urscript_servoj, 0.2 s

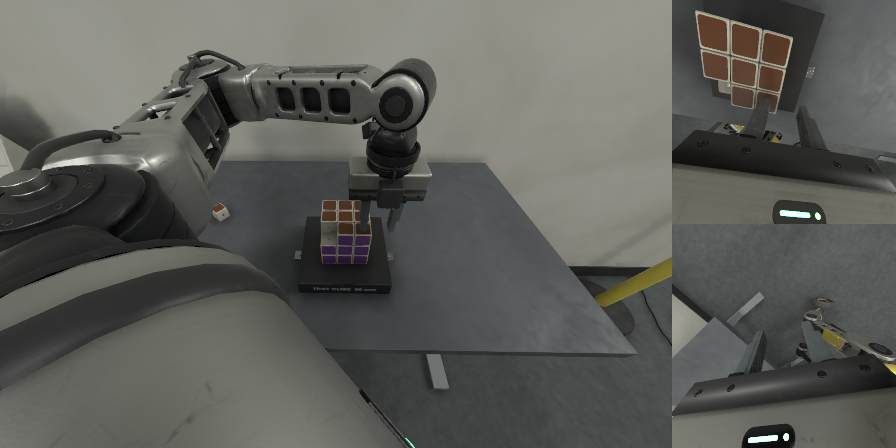R joints 121 78 -105 122 104 -100 -66, 339 -325 1011, 0 0 -100, -94 -34 0, 51. L joints 89 58 -82 128 94 -97 115, 341 202 952, 0 0 -100, 70 -71 0, 38. Torso joints 373. Base. Head 46 47. Camera 96 57 1246, 48 49 -73, 72 -70 0
servoj([2.1157, 1.3539, -1.8304, 2.1247, 1.8105, -1.7440, -1.1453]) # right
rq_move(138) # right
servoj([1.5568, 1.0088, -1.4251, 2.2276, 1.6479, -1.6849, 2.0035]) # left
rq_move(166) # left
set_torso([0.373])
set_base([0.000, 0.000, 0.0000])
set_head([0.7978, 0.8206])

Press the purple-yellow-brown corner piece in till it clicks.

servoj([2.1172, 1.3523, -1.8292, 2.1253, 1.8120, -1.7453, -1.1427]) # right
servoj([1.5695, 1.1010, -1.3923, 2.2511, 1.6818, -1.7089, 1.8198]) # left
set_base([0.000, 0.000, -0.0002])
